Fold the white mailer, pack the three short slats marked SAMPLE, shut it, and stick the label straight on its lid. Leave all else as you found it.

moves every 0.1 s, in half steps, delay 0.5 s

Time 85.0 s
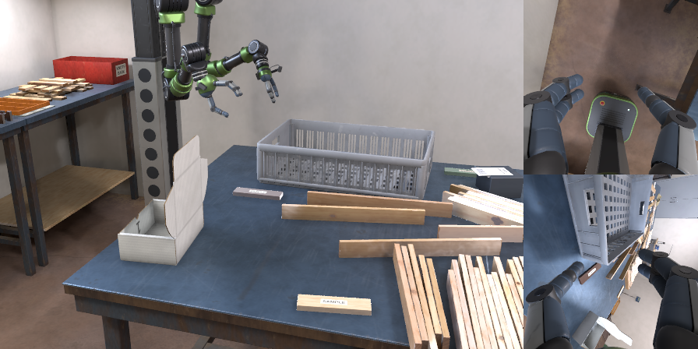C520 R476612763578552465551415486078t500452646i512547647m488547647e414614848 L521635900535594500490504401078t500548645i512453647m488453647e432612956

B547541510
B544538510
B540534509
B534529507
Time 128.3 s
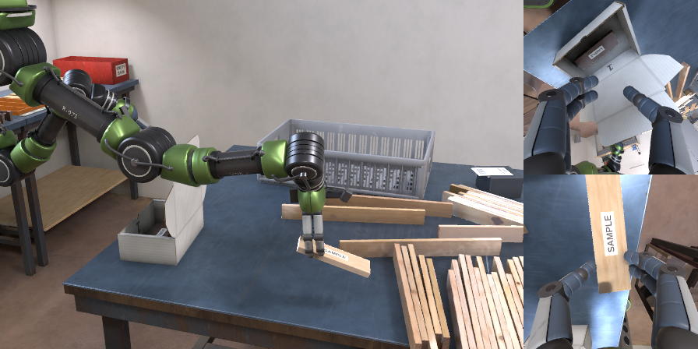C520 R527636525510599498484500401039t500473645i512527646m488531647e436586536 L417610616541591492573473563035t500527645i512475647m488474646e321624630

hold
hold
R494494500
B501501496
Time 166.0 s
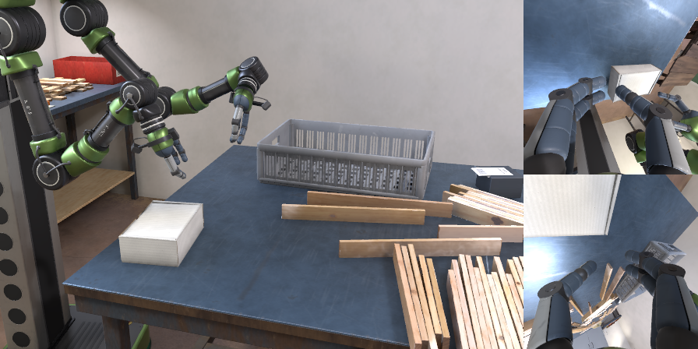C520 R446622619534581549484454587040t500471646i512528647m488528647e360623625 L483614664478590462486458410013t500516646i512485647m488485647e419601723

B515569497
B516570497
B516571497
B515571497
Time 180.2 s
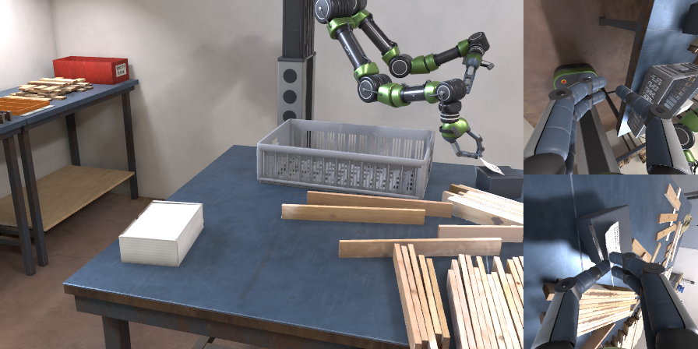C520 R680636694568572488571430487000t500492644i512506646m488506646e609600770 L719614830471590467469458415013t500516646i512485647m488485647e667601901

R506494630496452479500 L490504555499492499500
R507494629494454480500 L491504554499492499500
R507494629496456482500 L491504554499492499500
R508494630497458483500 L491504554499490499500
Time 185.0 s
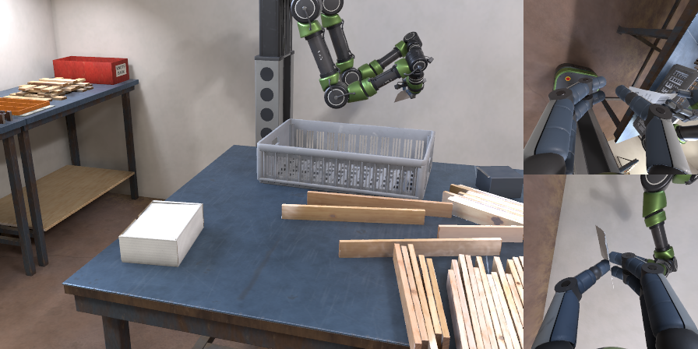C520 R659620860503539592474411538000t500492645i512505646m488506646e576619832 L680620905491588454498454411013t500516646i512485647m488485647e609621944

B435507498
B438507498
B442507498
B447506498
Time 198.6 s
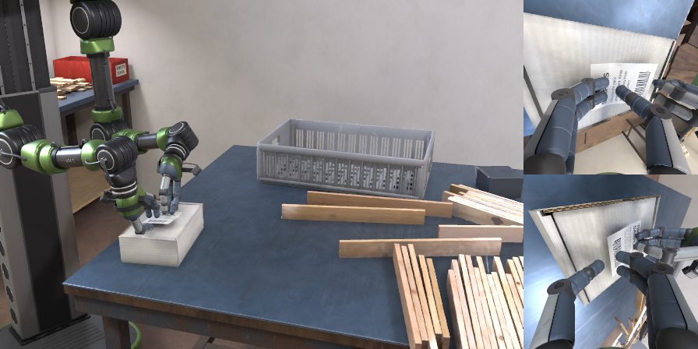C520 R426649587526572564514432572016t500482646i512515647m488515646e340604607 L433652612491586451482450415010t500516646i512489646m488489646e374625707

R503500500
R504500501 Li500467505m500472505
Li500466505
Lm500471505
Li500466505
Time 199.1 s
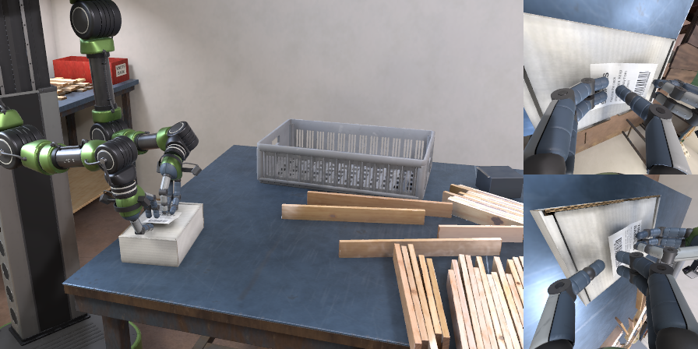C520 R426649586526572564514432572015t500483646i512515647m488515646e340604606 L433652612491586450482450415010t500516646i512489646m488488646e374625707

Li500466505
Li500466505
R500498480 L497524506m500472505
R496494442 L497510506i500465505m500471505
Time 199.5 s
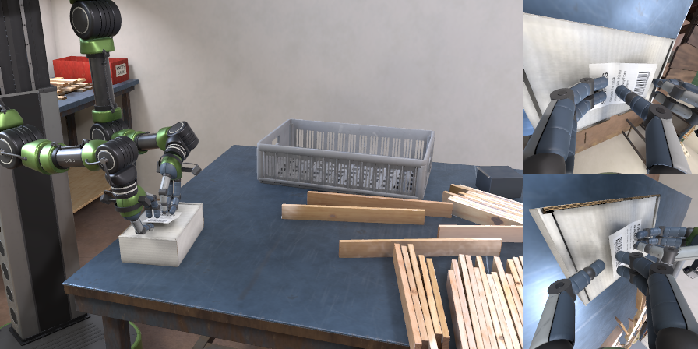C520 R426649586526572564514432572015t500483646i512515647m488515646e340604606 L433652612491586450482450416012t500516646i512487646m488487646e374625707

R492498412 L497504506
R486512404
R486534424 L497512506i500471503m500477503
R489556452 L494516503i500474503m500480503
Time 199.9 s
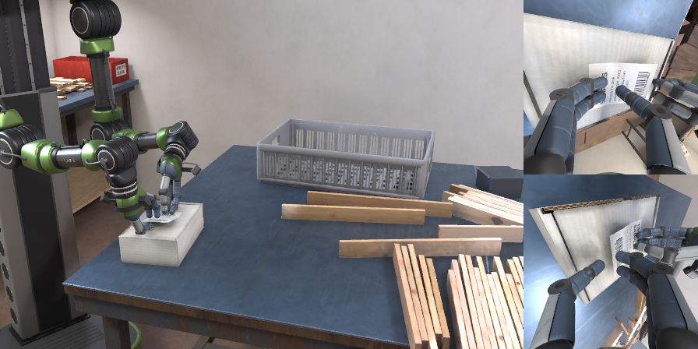C520 R426649586526572564514432572015t500483646i512515647m488515646e340604606 L433652612491586450482449416012t500516646i512487646m488486646e374625707

R494566480 L493516490i500476503m500483503
R499562501 L489516472i500478503m500485503
R503546511 L486518446i500481503m500488503
L480522421i500487503m500493502
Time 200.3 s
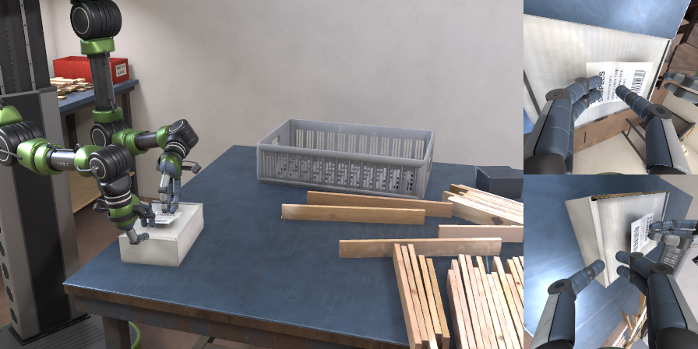C520 R425650572526572564514431571015t500483646i512515647m488515646e342599600 L433651612490586450482450416020t500516646i512479648m488479649e374625707

R503512503 L479526408i500492502m500497501
Ri500503501 L477526409i500495502m500500501
R499500496 L480520429i500497502m500503500
R497490486 L486504458i500499502m500504500
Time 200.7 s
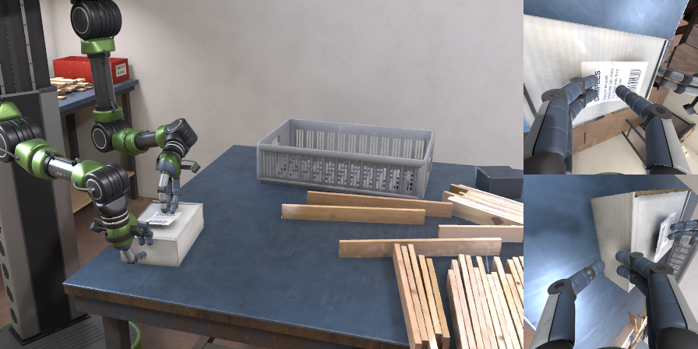C520 R424661569526572564514431571015t500483646i512515647m488515646e343596596 L432649610491587451482450415026t500516646i512472649m488472650e375625706

R494462475 L493476487i500499502m500504499
R493426473 L496442507i500500502m500505499
R492396477499500499500 L499406518i500506499m500507498
R492380486i500499500 L499384524i500510497m500506498
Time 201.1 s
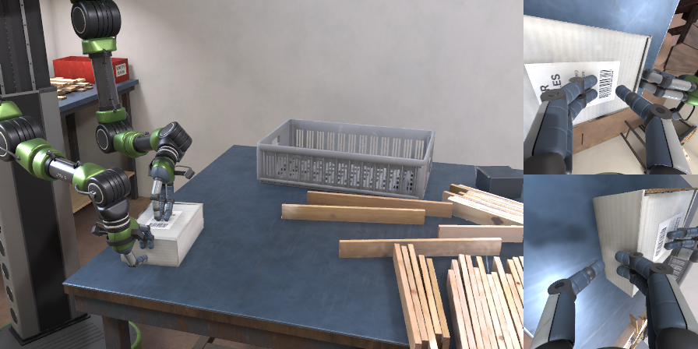C520 R424662569526572564514432572015t500483646i512515646m488515646e344595596 L429650595491587452482452414024t500516646i512474649m488475650e380624700

R493398490 L501400521i500510496m500505498
R496440496 L501440513
R499478499
hold
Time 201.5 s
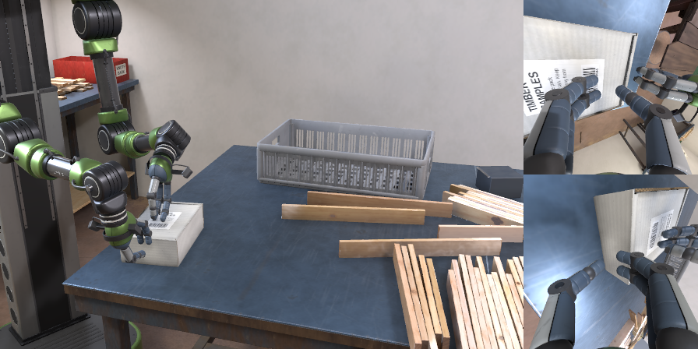C520 R423655564526572564514432572016t500483646i512516647m488515646e343596594 L429644592490587452482451415022t500516646i512474651m488480649e381624698

hold
hold
hold
hold
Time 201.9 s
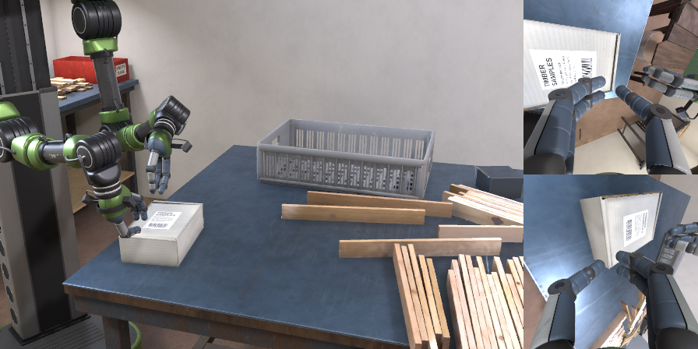C520 R423639563526573563514432572016t500483646i512516647m488515646e343595593 L429629596490587451483450415014t500516646i512485647m488485647e383624696

R494500503
hold
hold
hold
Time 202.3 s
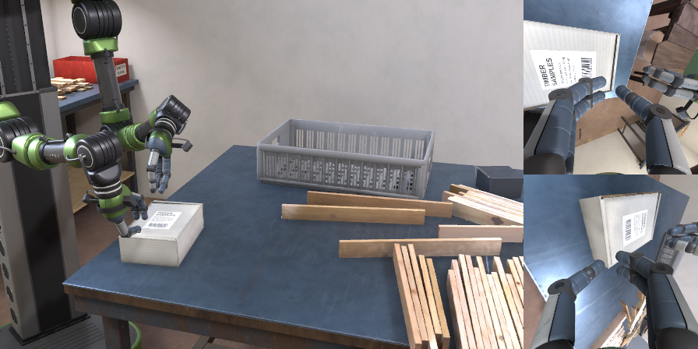C520 R423639563526573564514432572016t500483646i512516647m488515646e343595593 L429629595490587451483450415013t500516646i512485647m488485647e384624696

R482466487t500496500i500504500m500505501 L490464516t500504500i500496500m500496500
R466434475t500488500i500513500m500513501 L483428528t500512500i500488500m500488500
R455410463t500480500i500521500m500521501 L479402538t500520500i500480500m500480500
R453412465t500477500i500524500m500524500 L479402538t500525500i500475500m500475500
R467438476 L484432527
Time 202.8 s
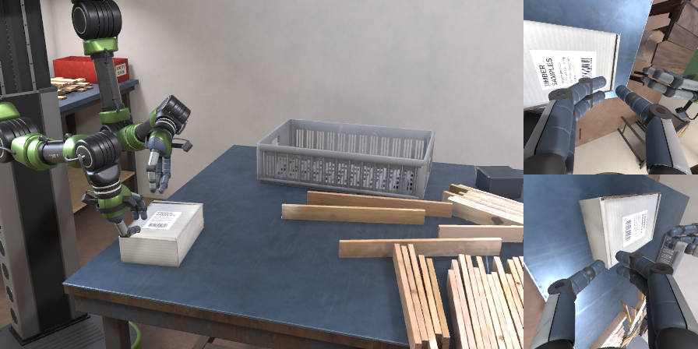C520 R422639563526573564514432572016t500483646i512516647m488515646e342595594 L429629595490587451483450415013t500516646i512485647m488485647e383624696

L491468514
L497492506
Rm500501500
R499498501
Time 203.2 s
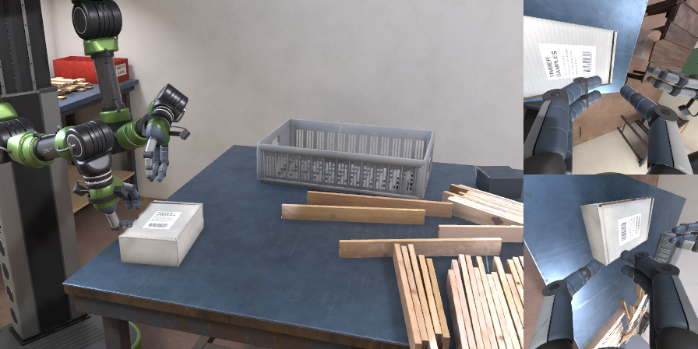C520 R418630559526573563514432572036t500473646i512526647m488526647e341595591 L427619599490587451483450415033t500526646i512476647m488476647e384624696

hold
hold
hold
hold
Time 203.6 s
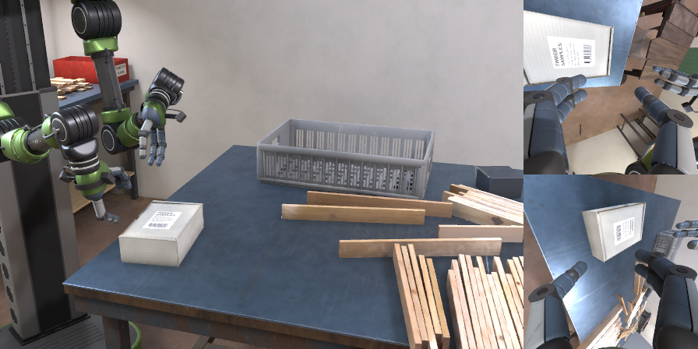C520 R414623556526573564514432572069t500456646i512542647m488543647e340594589 L425611603490587451483450415069t500544646i512457647m488458647e386623694

hold
hold
hold
hold
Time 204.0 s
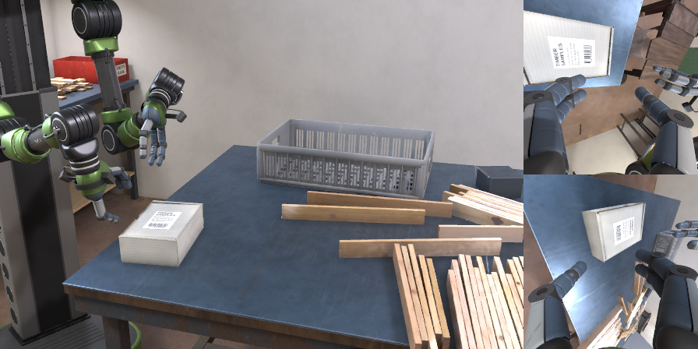C520 R414623556526573564514432572069t500456646i512543647m488543647e340594589 L425611603490587451483450415070t500544646i512457647m488457647e386623694

hold
hold
hold
hold
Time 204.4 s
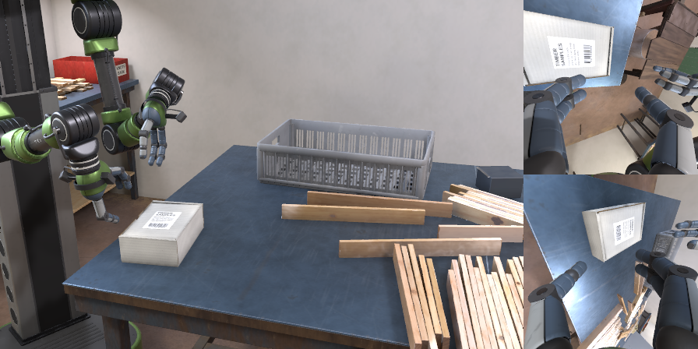C520 R414623556526573564514432572069t500456646i512543647m488543647e340594589 L425611603490587451483450415070t500544646i512457647m488457647e386623694

done
